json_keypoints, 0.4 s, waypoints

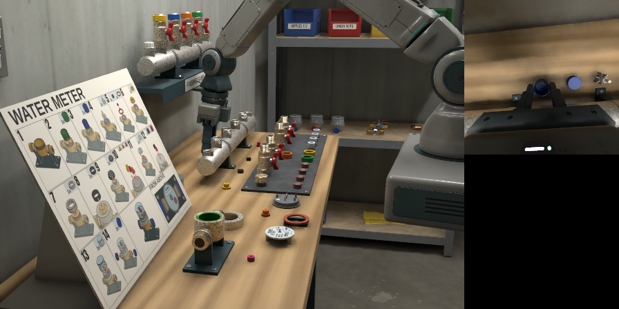R 660 -68 28, 14 3 -99, 16 -99 0, 33. Camera 54 1193 401, 38 -89 -27, -92 -39 -1
{"arm": {"points": [642.8, -71.2, 146.4, 655.4, -42.0, 27.7, 664.0, -94.0, 27.5]}}

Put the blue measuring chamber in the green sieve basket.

{"arm": {"points": [641.0, -69.0, 164.1, 654.9, -41.3, 45.5, 663.0, -90.5, 45.4]}}
